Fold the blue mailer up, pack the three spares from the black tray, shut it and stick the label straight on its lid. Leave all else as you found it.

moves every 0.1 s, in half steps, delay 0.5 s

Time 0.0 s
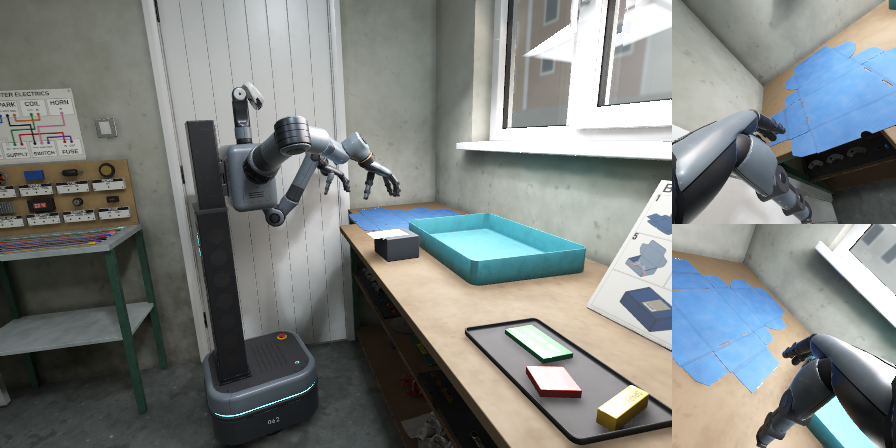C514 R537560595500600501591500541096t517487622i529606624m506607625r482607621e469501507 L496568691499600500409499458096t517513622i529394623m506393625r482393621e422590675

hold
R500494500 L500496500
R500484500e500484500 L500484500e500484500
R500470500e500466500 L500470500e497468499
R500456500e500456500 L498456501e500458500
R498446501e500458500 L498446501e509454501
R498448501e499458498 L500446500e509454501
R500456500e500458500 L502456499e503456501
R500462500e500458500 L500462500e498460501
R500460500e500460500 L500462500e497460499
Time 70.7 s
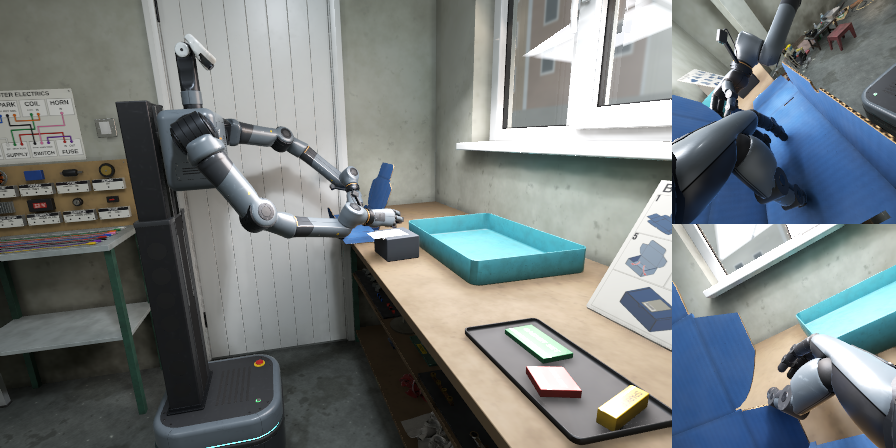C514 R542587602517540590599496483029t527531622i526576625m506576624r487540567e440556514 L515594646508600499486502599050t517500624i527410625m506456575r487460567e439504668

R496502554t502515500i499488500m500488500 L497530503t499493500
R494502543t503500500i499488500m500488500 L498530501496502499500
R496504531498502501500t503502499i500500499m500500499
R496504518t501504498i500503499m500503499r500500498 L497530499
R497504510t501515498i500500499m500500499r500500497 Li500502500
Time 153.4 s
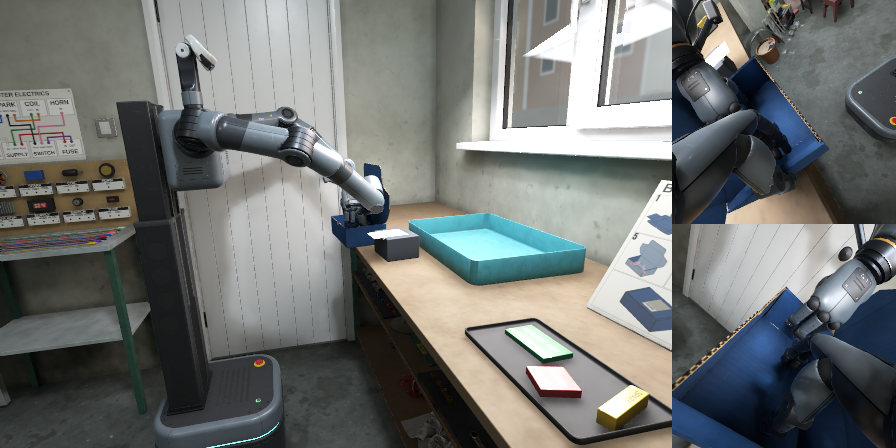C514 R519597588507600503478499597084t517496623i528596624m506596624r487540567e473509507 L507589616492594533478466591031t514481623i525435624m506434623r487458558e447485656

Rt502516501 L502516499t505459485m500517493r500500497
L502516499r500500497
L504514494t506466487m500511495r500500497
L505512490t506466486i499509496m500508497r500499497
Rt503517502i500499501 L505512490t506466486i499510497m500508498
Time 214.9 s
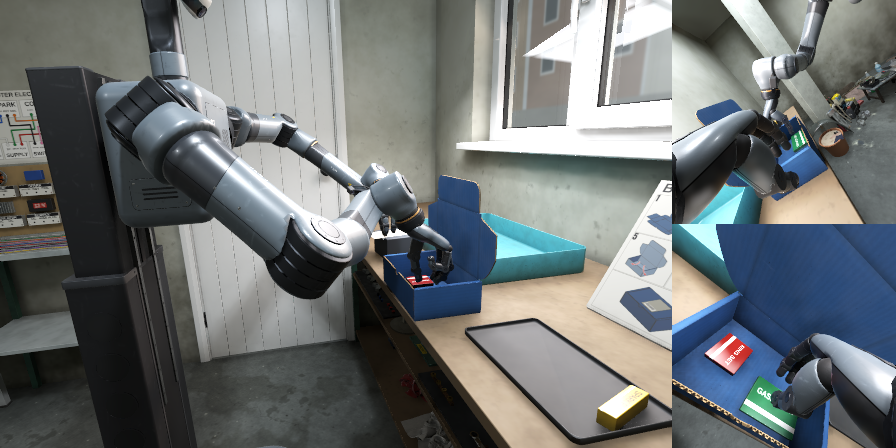C514 R546582449490600499599510514021t517529623i525566625m506566625r487540567e488540364 L533568503507591458485542589033t516478624i526428625m506428625r487460567e453496560

R496520489499500504500t500504499m500497499
R494538479498500511500t500502500i500498500m500498500
R496544478498500511500t500504499i500497499m500497499
R498540484499500509500t501509497i500495498m500495498r500500497
R499536490t500499500i500501500m500500501r500501500
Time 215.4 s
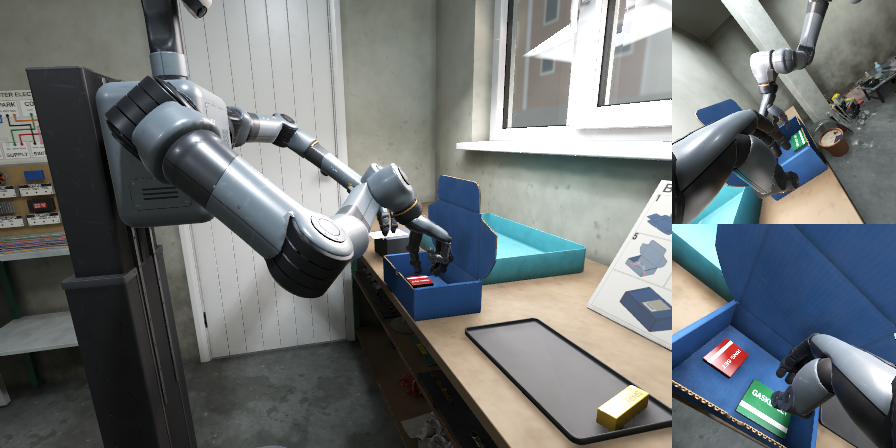C514 R546581449491600499599509514019t517529623i525564625m506565625r487540567e488540363 L533568503507591458485542589033t516478624i526428625m506428625r487460567e453496560

R500530494501500502500t500497501i500502501m500502501r500500501
R499526498
R499524498
R498516501
hold
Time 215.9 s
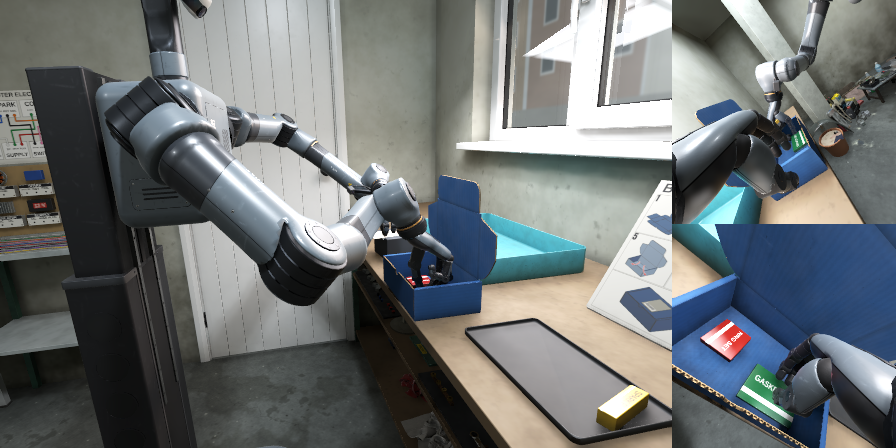C514 R545592445483599498598517514010t517535622i525561624m506561624r487541565e485542362 L533568503507591458485542589033t516478624i526428625m506428625r487460567e453496560

R496514499i500503501
Ri500504501
hold
Ri500505501
R496512499i501506501
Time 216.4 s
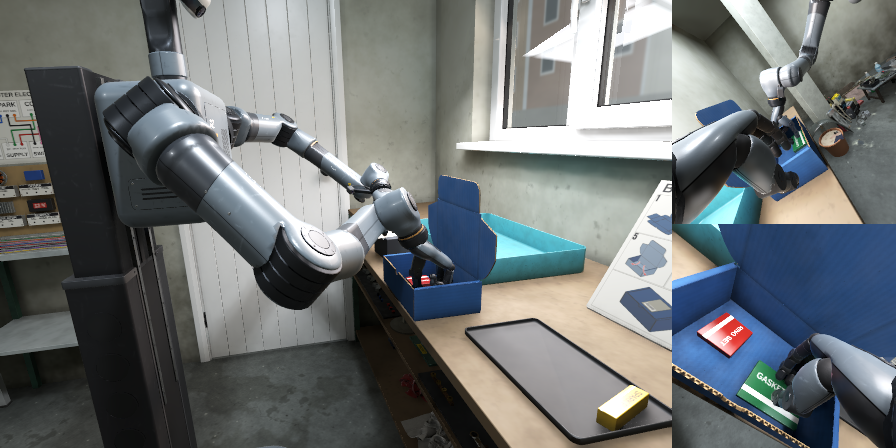C514 R545594445484599498598516514014t517531623i525560624m506562624r487540567e484543362 L533568502507591458485542589033t516478624i526428625m506428625r487460567e453496560

R496498499m500502500e506492498
R498486501t500497500i501510502m500505501
R509486501501500496500i501509501
R518490502502500487500t500497500i500502500m500503500
R520496501503500484500t500497500m500502499
R520500501503500484500
R513508500500500489500m500501500
R506516500500500494500
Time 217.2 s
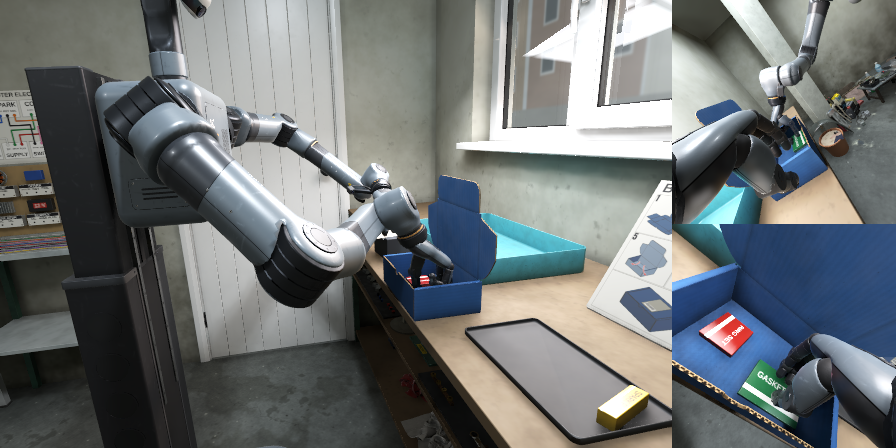C514 R546592445485599498598515514023t517529623i526569625m506566625r487540567e485542361 L533568503507591458485542589033t516478624i526428625m506428625r487460567e453496560

R503520501
R500520500
R500514500
R500514500500500500500
R502514506
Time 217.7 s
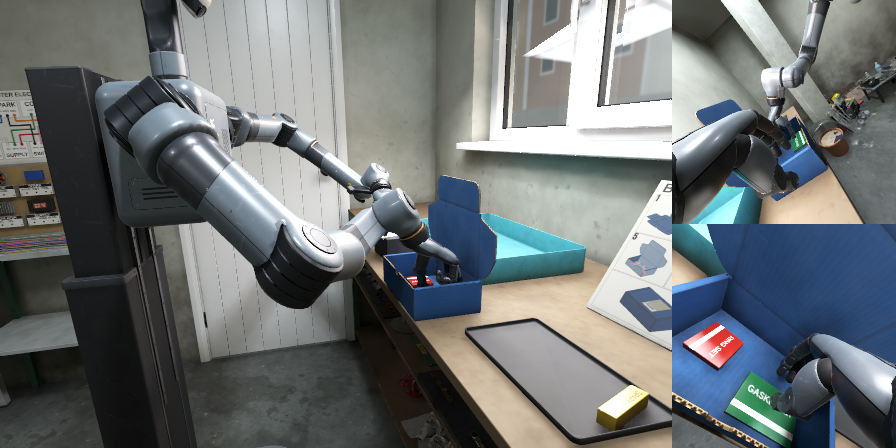C514 R550593445496600499599504514026t517526623i525568625m506568624r487540567e484543361 L533568503507591458485542589033t516478624i526428625m506428625r487460567e453495560

R506514511
R505514515t502501501
R506514517t504503501
R507514521t506504501
R506514521t507506500
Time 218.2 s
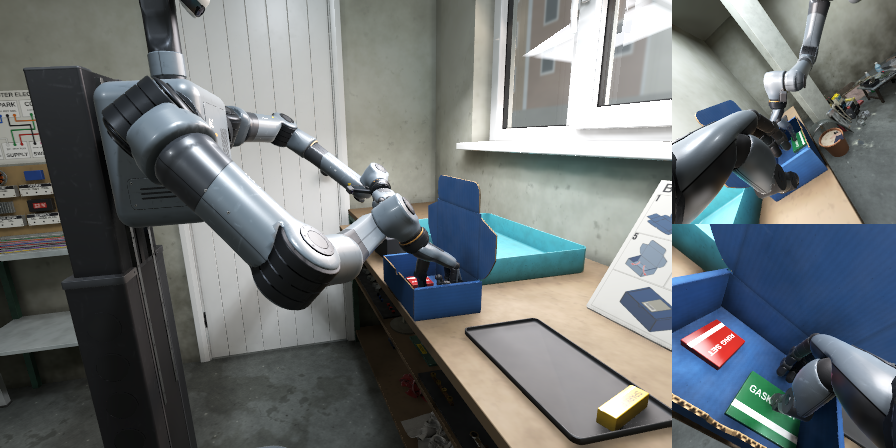C514 R550594446496600500599504514027t515525623i525568625m506568625r487540567e484543362 L533568502507591458485542589033t516478624i526428625m506428625r487460567e453495560

Rt508508500 L501502504
Rt508508499
R499514503t509509499
Rt508509499
Rt507508499 L504502501
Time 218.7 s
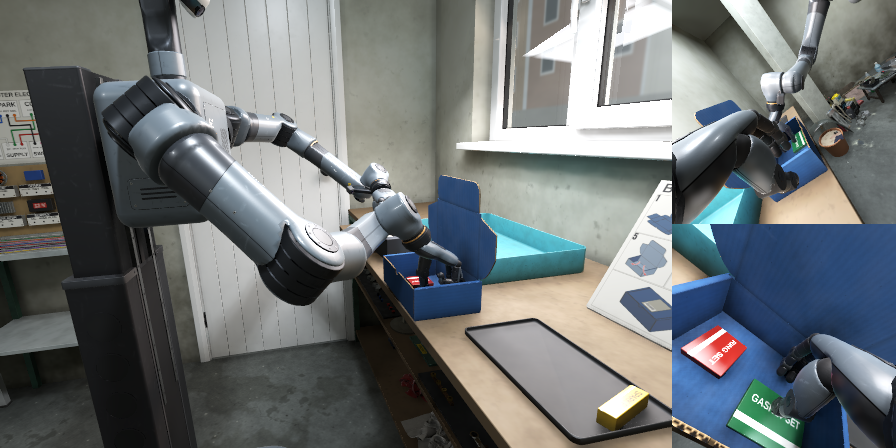C514 R552594449496600499599504515031t512521624i525568625m506568625r487540567e486543367 L533568502507591459485542589033t516478624i526428625m506428625r487460567e454496560

Rt506508499
R500512500t505505499i500502500m500502500 L504502499
R500500500t504501499i500505500m500505500
R500486500t503502499i500502500m500502500
R500484500501494497500t499493500i501506500m500506500
